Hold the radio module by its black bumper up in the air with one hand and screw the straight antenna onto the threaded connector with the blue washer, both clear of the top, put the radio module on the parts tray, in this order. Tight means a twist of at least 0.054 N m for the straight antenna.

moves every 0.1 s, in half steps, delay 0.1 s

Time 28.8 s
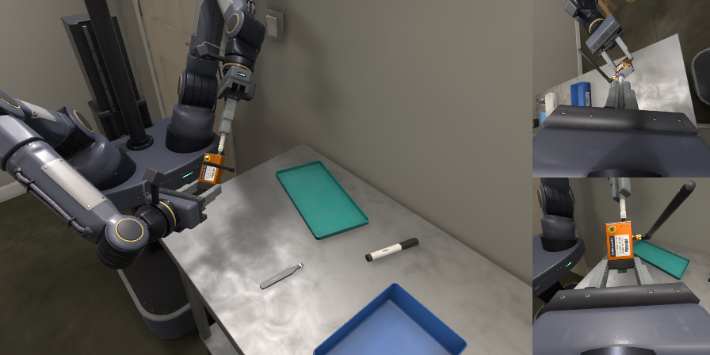C540 R471623385545525585589486457044e386569370 L479602404478570432475563573008e470540517

L499498503475580421500
L499498503475578423500
L499498503475580423500
L498498501475580423500
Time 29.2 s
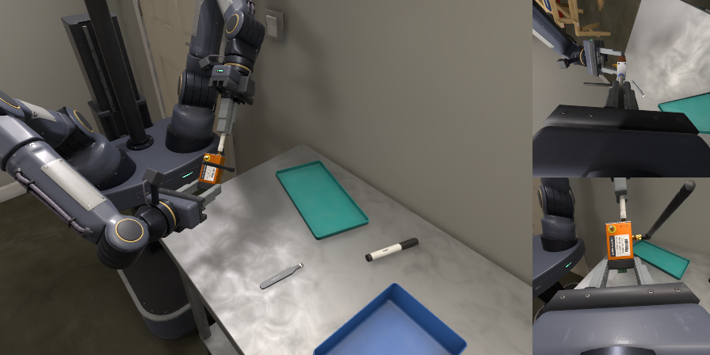C540 R470623385545525586589486457044e386569370 L479602404478570432552567552008e470540517

L500498500475580423500
L499498503475578423500
L499498503475578423500
L499498503475580421500
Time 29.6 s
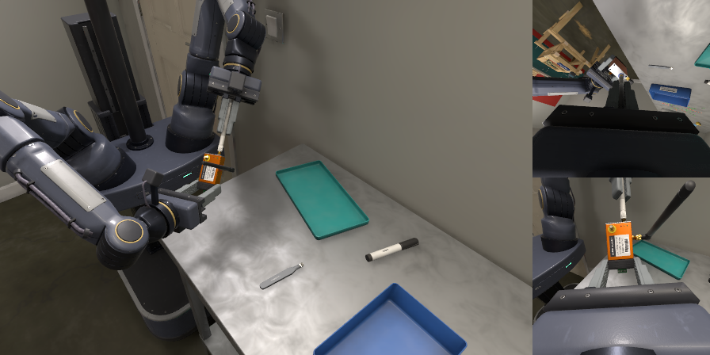C540 R470623385545524586589486457044e386569370 L479602404478570432596528498008e470540517

L499498503475580421500
L499500503475580421500
L499498503475580421500
L499498503475578423500
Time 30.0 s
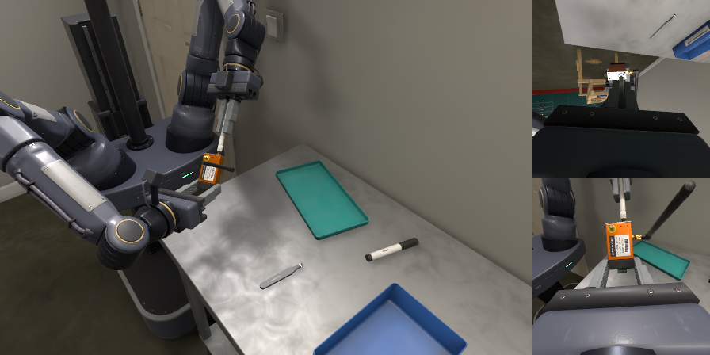C540 R470623385545524586589486457044e386569370 L479602404478570432578470444008e470540517

L499498503475580421500
L499498503475580423500
L499498503475580421500
L499498503475580421500
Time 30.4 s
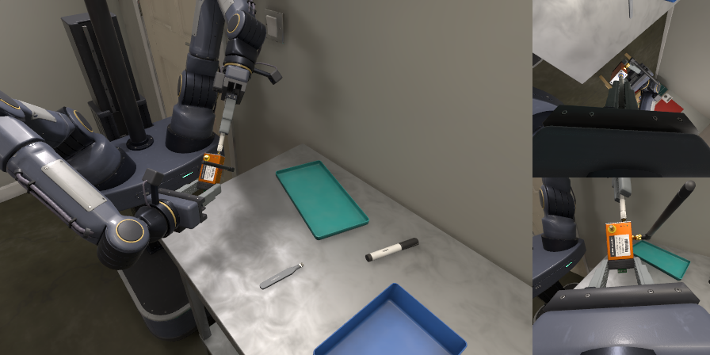C540 R470623386545524586589486457044e386569370 L479602404478570432508432427008e470540517

L499498503475578423500
L499498503480560439500
L499500503490530469500
hold
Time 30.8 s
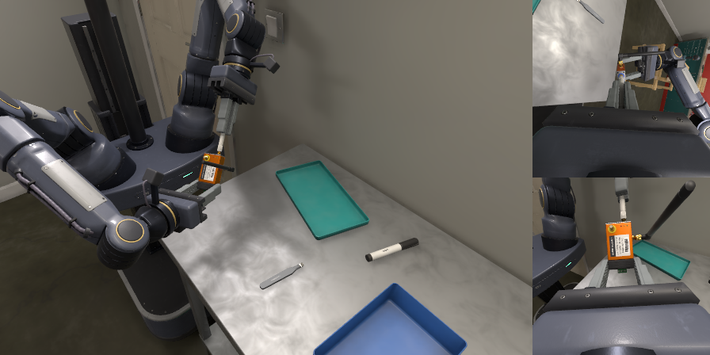C540 R470623386545525586589485458044e386569370 L479602404478570432444434450008e470540517

hold
L499498503
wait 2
L499498503501500497510
L499498503499500498509
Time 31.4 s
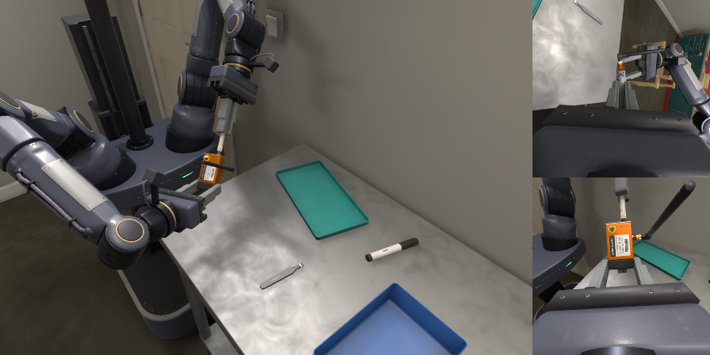C540 R470623386545525586589485458044e386569370 L479602404478570432443434450008e470540517

L499498503500500500500
hold
hold
hold
L498500501505482515500
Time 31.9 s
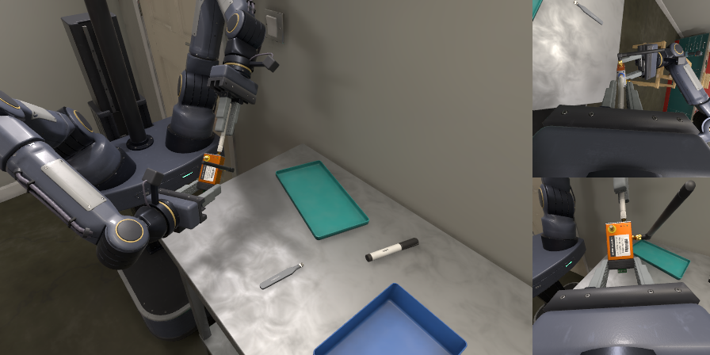C540 R470623385545525586589486457044e386569370 L479602404478570432443434450017e470540517

L498500501515452546500
L499498503523430569500
L499498503526422576500
L498498501526420576500
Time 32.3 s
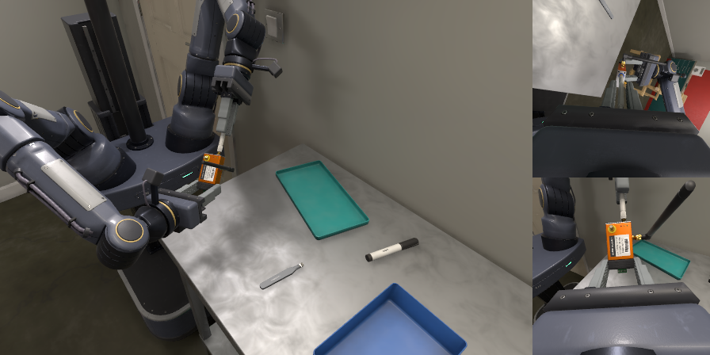C540 R470623385545525586589486457044e386569370 L479602404478570432480429433017e470540517

L498500501525418579500
L499498503525420577500
L499498503525420577500
L498498501524422575500
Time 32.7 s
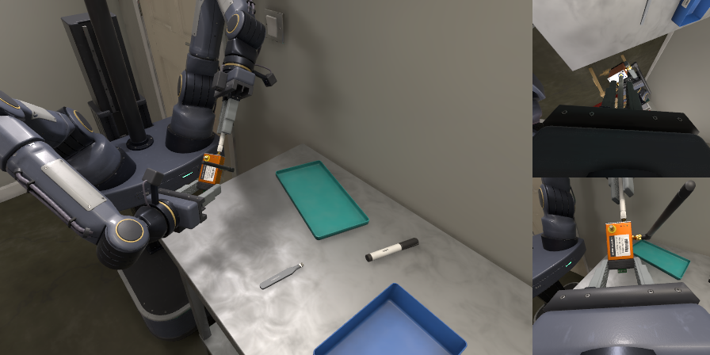C540 R470623385545525586589486457044e386569370 L479602404478570432558453433017e470540517

L498500501525420579500
L499500503526422576500
L499498503526422576500
L498498501524422575500
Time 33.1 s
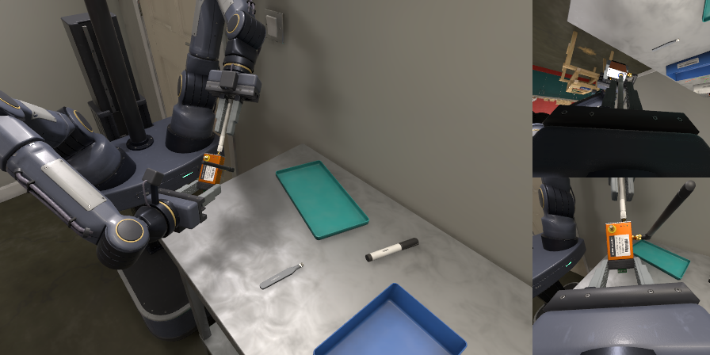C540 R470623385545525586589486457044e386569370 L479602404478570432597508477017e470540517

L498498501525418577500
L498500501525420579500
L499498503525422577500
L499498503525420577500
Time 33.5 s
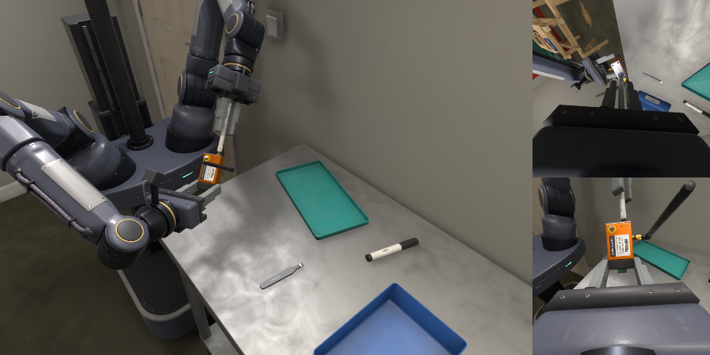C540 R470623385545525586589486457044e386569370 L479602404478570432574557535017e470540517

L496498502525420577500
L498500501525422577500
L499500503526422576500
L499498503526420576500
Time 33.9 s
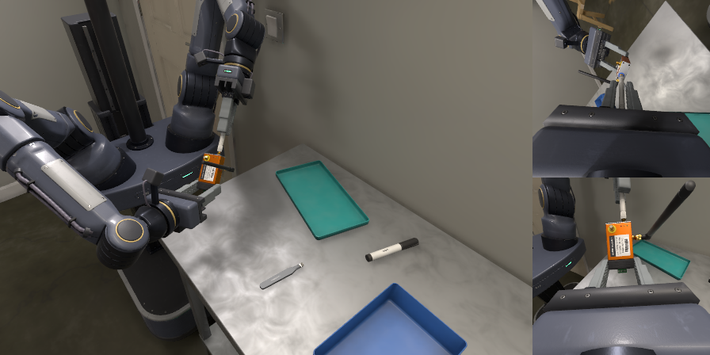C540 R470623385545525586589486457044e386569370 L479602404479570432504570571017e470540517

L498498501525420577500
L498498501525420577500
L499500503525420579500
L499498503524422575500
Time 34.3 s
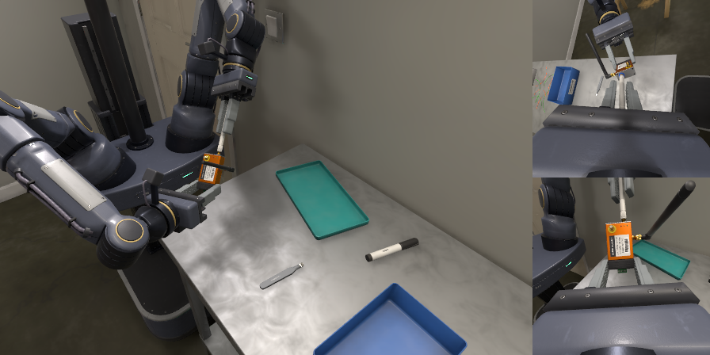C540 R470623385545525586589486457044e386569370 L479602404479570432430537561017e470540517

L499498503525418577500
L498498501525422574500
L498500501525422577500
L498500501520438561500
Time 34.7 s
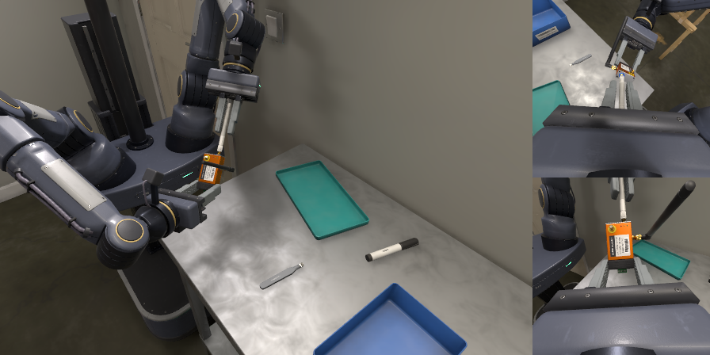C540 R470623385545525586589486457044e386569370 L479602404479570432402481511017e470540517

L499498503510468531500
hold
hold
hold
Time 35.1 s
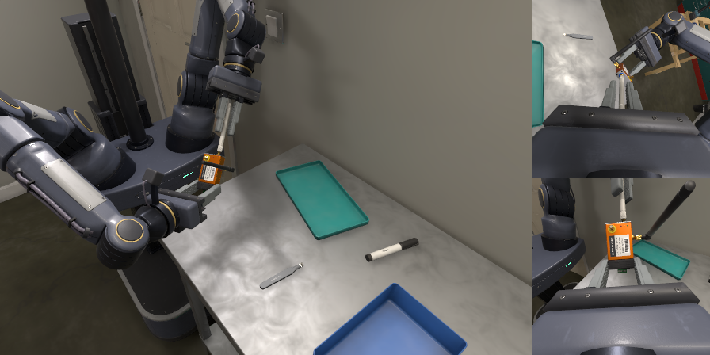C540 R470623385545525586589486457044e386569370 L479602404478570432412455482017e470540517

L498500501500500500483
hold
hold
hold
L499498503
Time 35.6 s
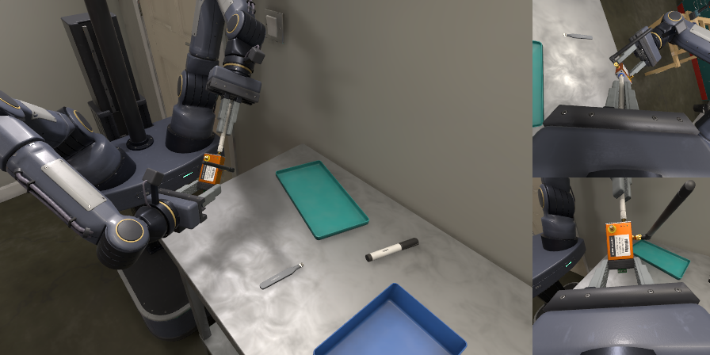C540 R470623385545525586589486457044e386569370 L479602404478570432412455482008e470540516

hold
L499498503494516483500
L499498503484548452500
L499498503476570429500
L499498503475578423500
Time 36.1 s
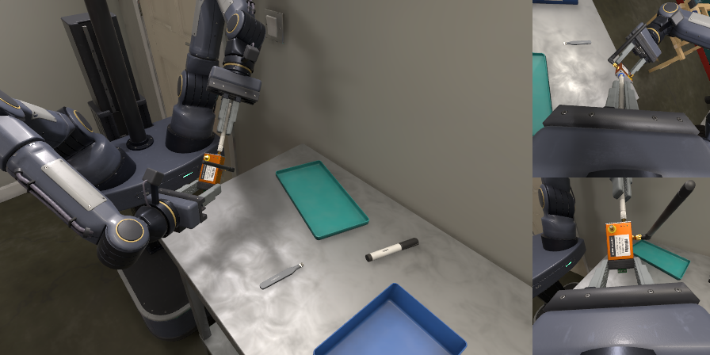C540 R470623385545525586589486457044e386569370 L479602404478570432405469498008e470540517

L499498503475580423500
L498498501475580421500
L499500503475578423500
L499498503475580421500
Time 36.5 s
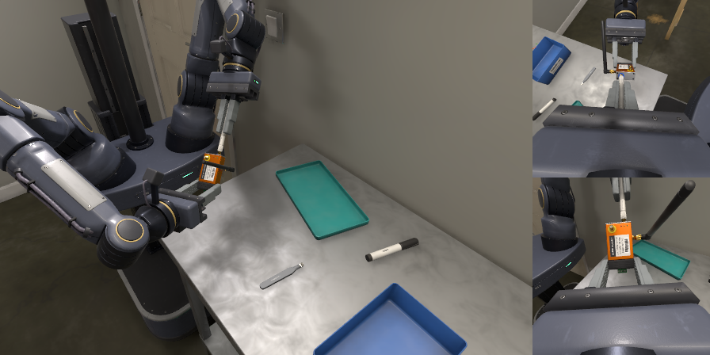C540 R470623385545525586589486457044e386569370 L479602404479570432418525552008e470540517

L501498502475580423500
L501498502475580423500
L499498503475580423500
L499498503475578423500
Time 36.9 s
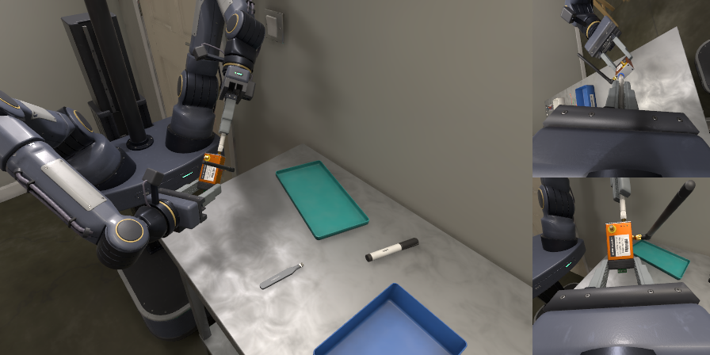C540 R471623385545525586589486457044e386569370 L479602404479570432485567573008e470540517

L499498503475580423500
L499498503475580423500
L499498503475580423500
L499498503475580423500
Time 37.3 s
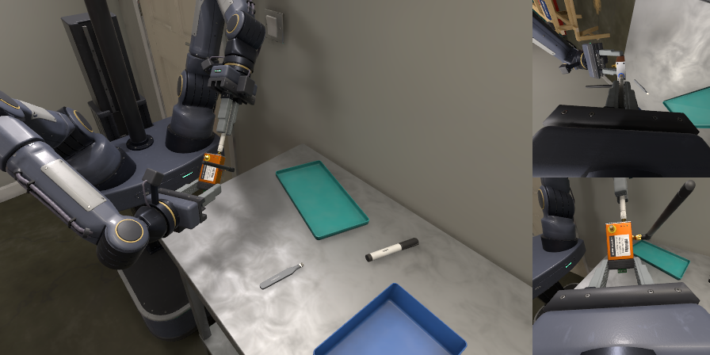C540 R470623385545524586589486457044e386569370 L479602404478570432561564547008e470540517

L499498503475578423500
L499498503475580421500
L499498503475580421500
L499498503475580423500
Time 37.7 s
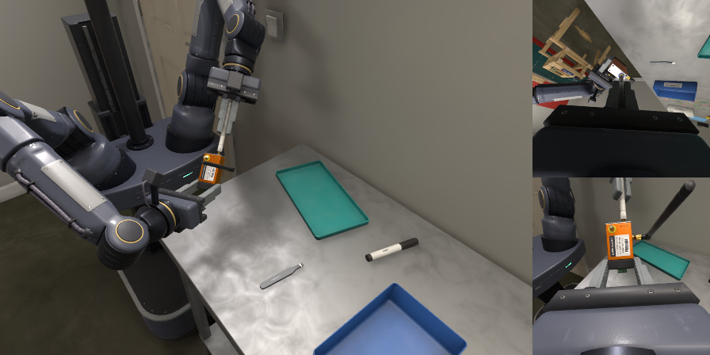C540 R470623385545524586589486457044e386569370 L479602404478570432597521490008e470540517

L499498503475578423500
L499498503475578423500
L499498503476580421500
L499498503475578423500
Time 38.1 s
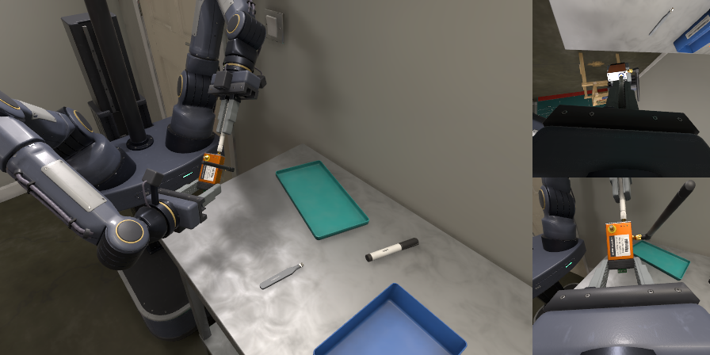C540 R470623385545524586589486457044e386569370 L479602404478570432571463440008e470540517

L499498503475578423500
L499498503475580421500
L499498503475578423500
L499500503475580421500
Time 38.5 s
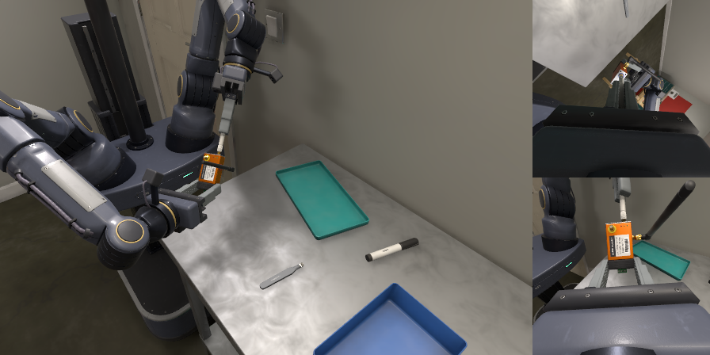C540 R470623386545524586589486458044e386569370 L479602404478570432499430428008e470540517

L499498503480562439500
L499498503490530469500
L499498503498508490500
hold
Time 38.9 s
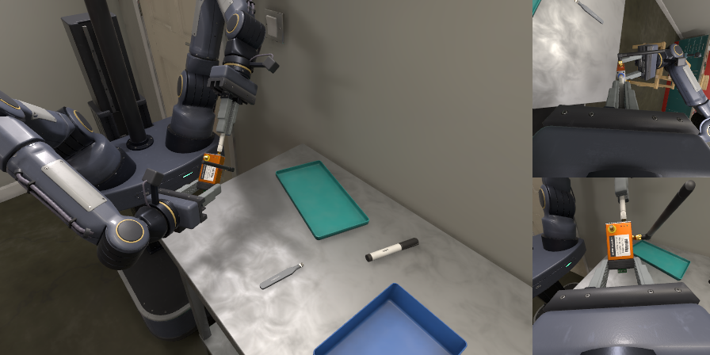C540 R470623385545525586589485458044e386569370 L479602404478570432444434450008e470540517

hold
hold
L499498503500500500510
L499498503500500500509
hold
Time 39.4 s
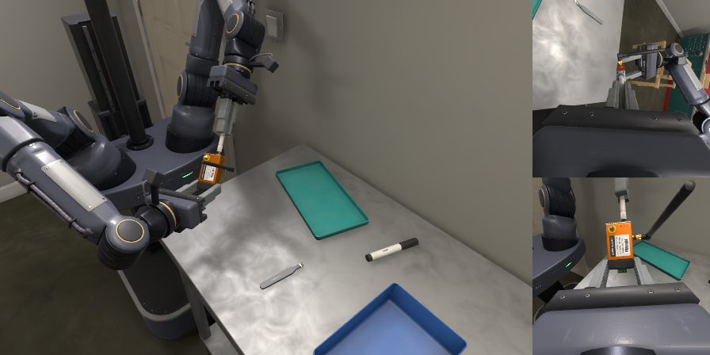C540 R470623385545525586589485458044e386569370 L479602404478570432443434450008e470540517

L499498503
hold
hold
L499500503505482515500
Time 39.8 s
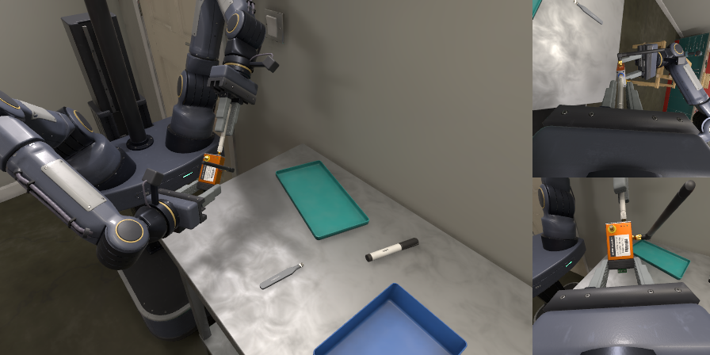C540 R470623385545525586589486457044e386569370 L479602404478570432443434450017e470540517

L499500503515452546500
L499498503523430569500
L498498501525422574500
L498500501526420576500
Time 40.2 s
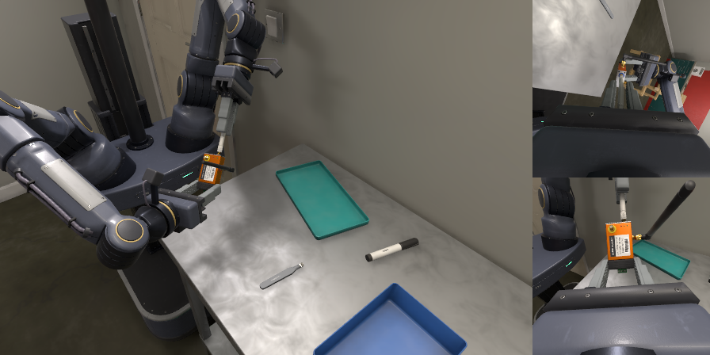C540 R470623385545525586589486457044e386569370 L479602404478570432481429433017e470540517

L498500501525420579500
L499498503525420577500
L499498503526420576500
L498498501525422577500
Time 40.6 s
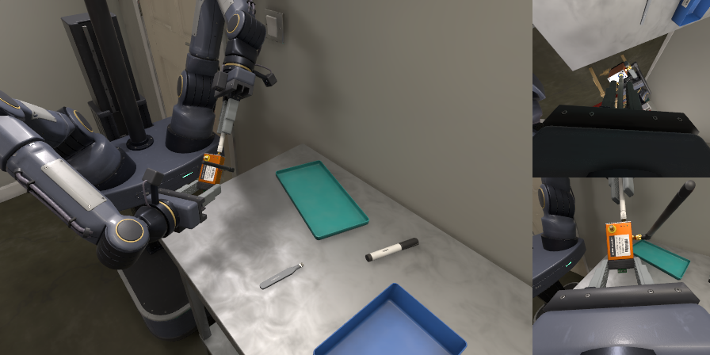C540 R470623385545525586589486457044e386569370 L479602404478570432558453433017e470540517

L498500501525422577500
L499500503525422574500
L499498503526420576500
L498498501525420577500
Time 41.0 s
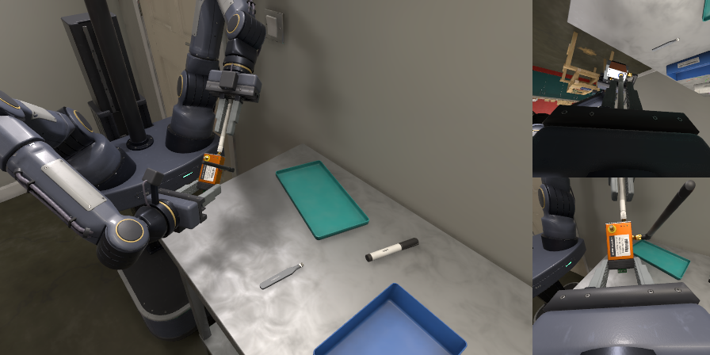C540 R470623385545525586589486457044e386569370 L479602404478570432597507476017e470540517

L498498501525420577500
L498498501525420577500
L499498503525422577500
L499500503525422577500
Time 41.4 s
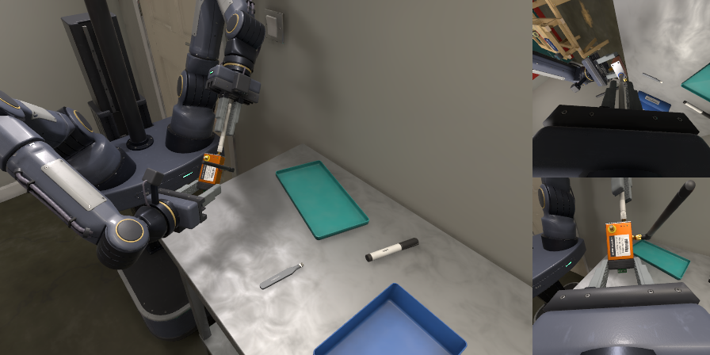C540 R470623385545525586589486457044e386569370 L479602404479570432574557536017e470540517

L499500503525420579500
L498498501526422576500
L498498501526420576500
L498498501524420575500
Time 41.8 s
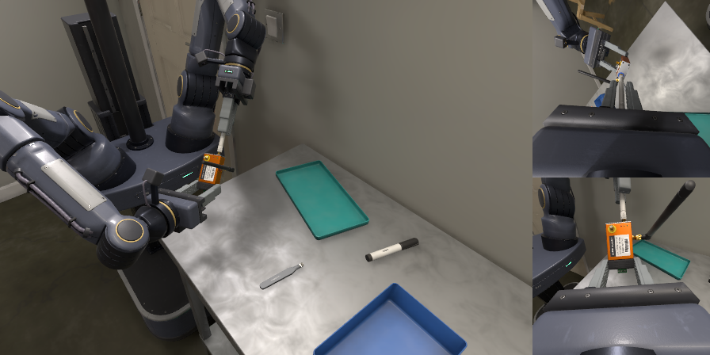C540 R470623385545525586589486457044e386569370 L479602404478570432503570571017e470540517

L497498503524420575500
L499498503525422577500
L498500501525422577500
L498500501525420577500
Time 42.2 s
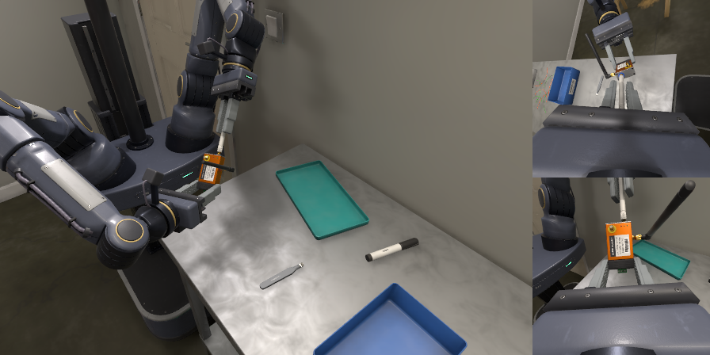C540 R470623385545525586589486457044e386569370 L479601404479570432430538561017e470540517

L499498503525422574500
L499498503525422574500
L498500501525420577500
L498500501519438560500
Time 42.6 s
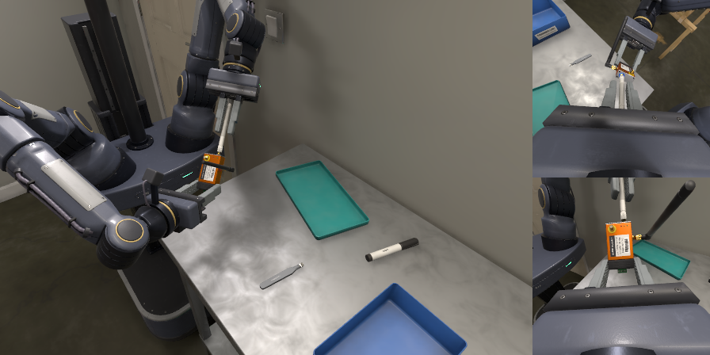C540 R470623385545525586589486457044e386569370 L479602404479571432402481511017e470540517

L499498503510468531500
hold
hold
hold
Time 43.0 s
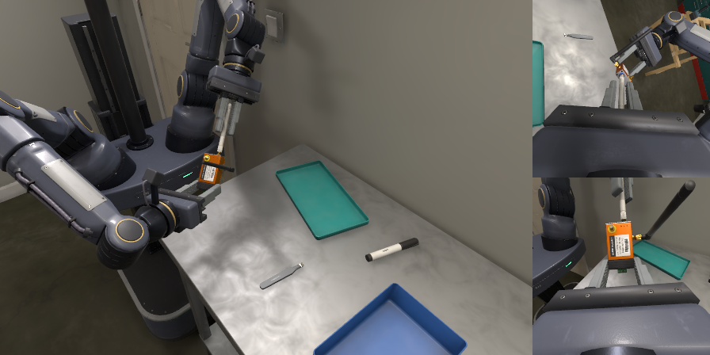C540 R470623385545525586589486457044e386569370 L479602404479570432412455481017e470540517

L498498501500500500483
hold
hold
hold
hold
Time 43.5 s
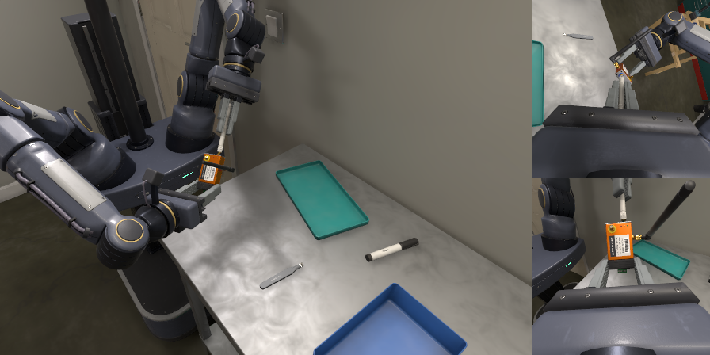C540 R470623385545525586589486457044e386569370 L479602404478570432412455482008e470540517

L499500503
L499500503494518483500
L499500503484548452500
L499500503477570431500
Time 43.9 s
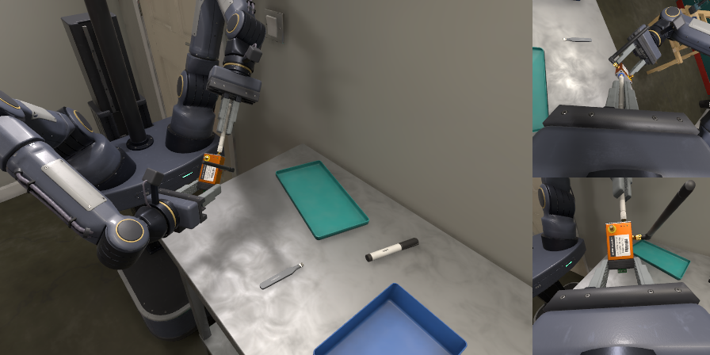C540 R470623385545525586589486458044e386569370 L479602404478570432408463491008e470540517

L498498501475578423500
L498498501475578423500
L498500501475580421500
L499500503475580421500
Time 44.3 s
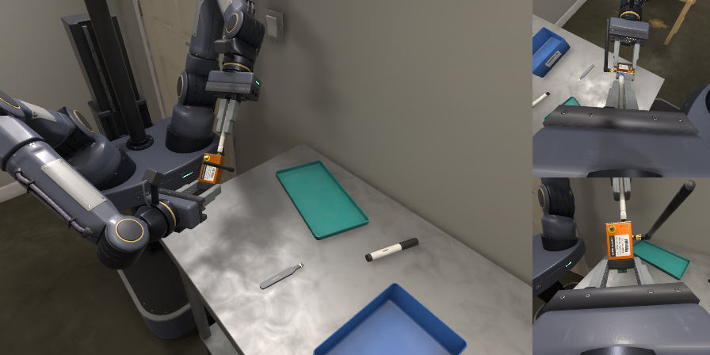C540 R470623385545525586589486457044e386569370 L479602404479570432414519547008e470540517

L499498503475578423500
L501498502476578425500
L501500502475580423500
L499500503475580421500
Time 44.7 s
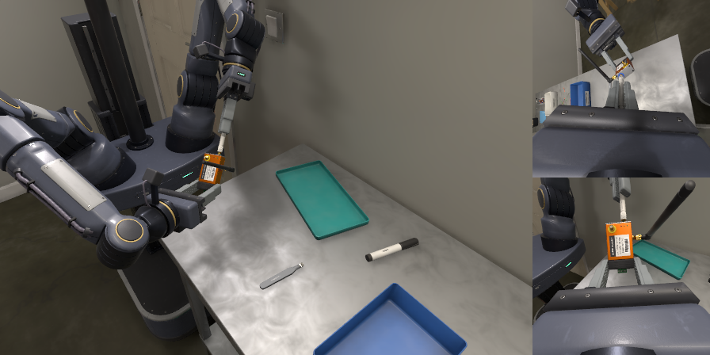C540 R470623385545525586589486457044e386569370 L479602404478570432474563573008e470540517

L499498503475580421500
L498498501475580423500
L500498500475580423500
L499500503475578423500
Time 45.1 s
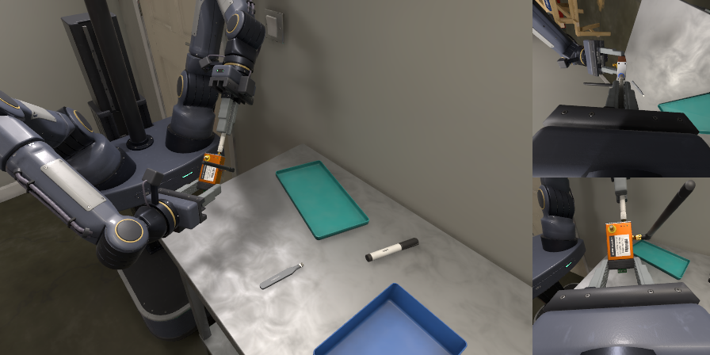C540 R470623385545525586589486457044e386569370 L479602404478570432552567552008e470540517

L499498503475578423500
L499498503475580421500
L498498501475580423500
L498500501475578423500
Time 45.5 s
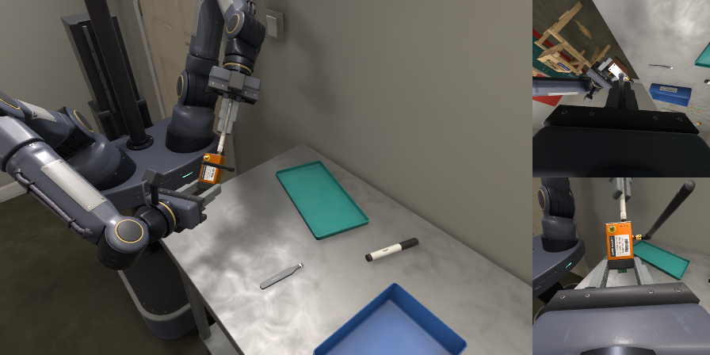C540 R470623385545524586589486457044e386569370 L479602404478570432596528498008e470540517

L499500503475580421500
L499498503475580423500
L499498503476580421500
L498498501475580421500
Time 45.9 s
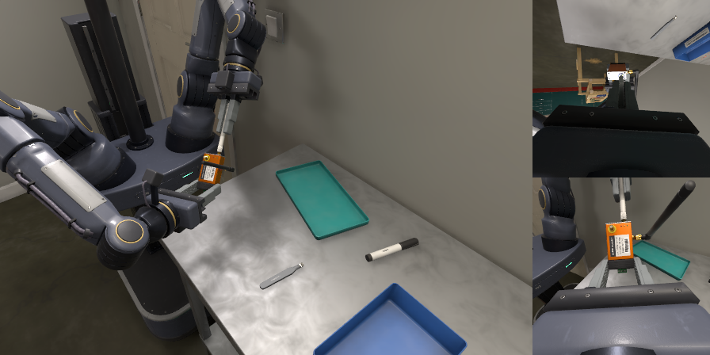C540 R470623385545524586589486457044e386569370 L479602404478570432578471445008e470540517

L499500503475580421500
R498500501496500502500 L499500503475580421500
L499498503475578421500
L499498503475580421500
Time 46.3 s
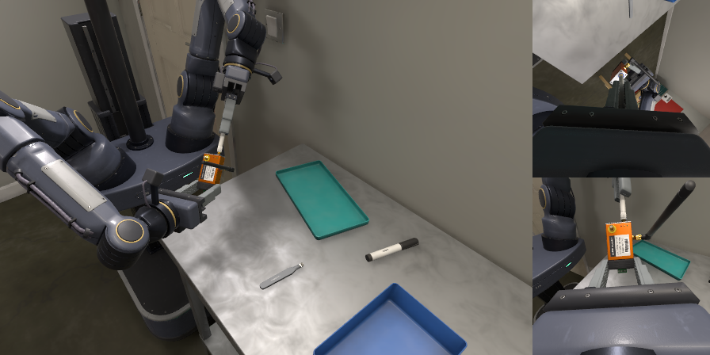C540 R470623385545525586589486458044e386569370 L479602404478570432509432427008e470540517

L499498503475580421500
L499500503480560439500
L499498503490530469500
hold
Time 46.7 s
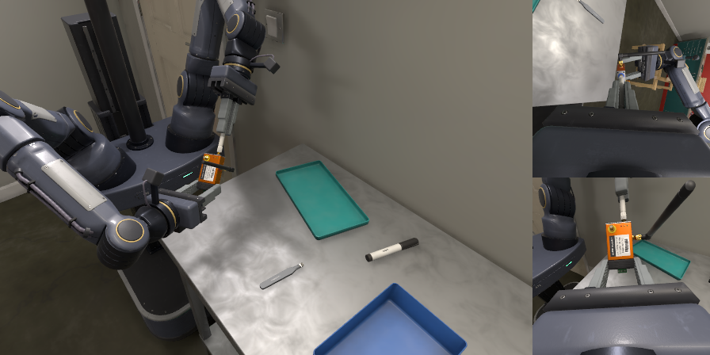C540 R470623385544525586590485458044e386569370 L479602404478570432444434450008e470540517

hold
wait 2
L499498503502498499510
L499498503502498499509
hold
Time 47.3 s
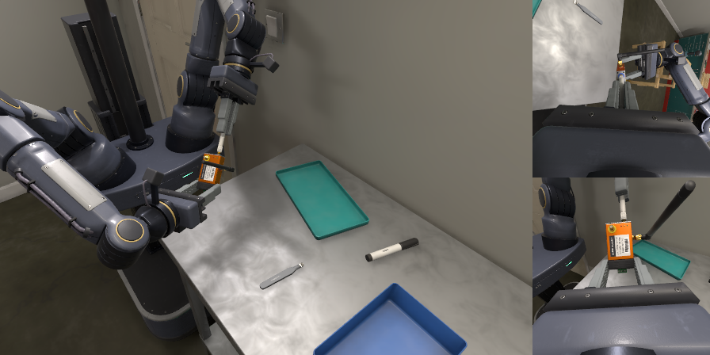C540 R470623385545525586590486458044e386569370 L479602404478570432443434450008e470540517

hold
R499496503
R499496503502500499500
L498500501505484515500
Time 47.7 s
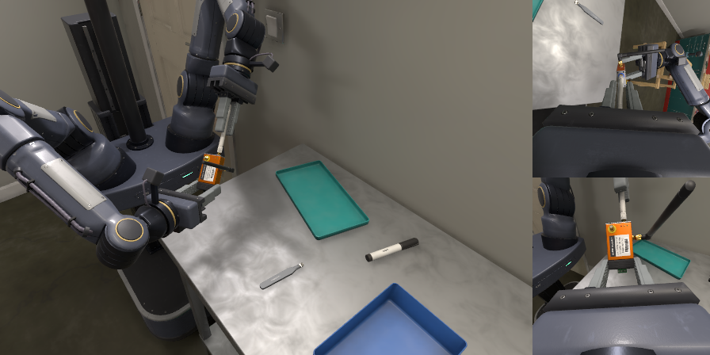C540 R470623385545526586589486458044e386569370 L479602404479570432443435450017e470540517

L498500501515452546500
L498500501523428569500
L499498503524422575500
L499498503525420579500
